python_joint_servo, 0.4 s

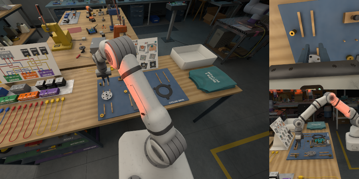R joints -30 45 82 0 52 23, 603 315 88, 0 0 -100, 12 -99 0, 24. Torso joints 544. Base. Head -6 52. Camera -2 142 708, 61 -7 -79, -11 -99 0
arm.servo_j([-0.527, 0.794, 1.434, -0.003, 0.913, 0.405])
arm.gripper.move(0.024)
torso.move(0.544)
base.move(0.000, 0.000, 0.000)
head.move(-0.112, 0.906)

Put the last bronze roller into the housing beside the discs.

arm.servo_j([-0.592, 0.950, 1.187, 0.000, 0.999, 0.468])
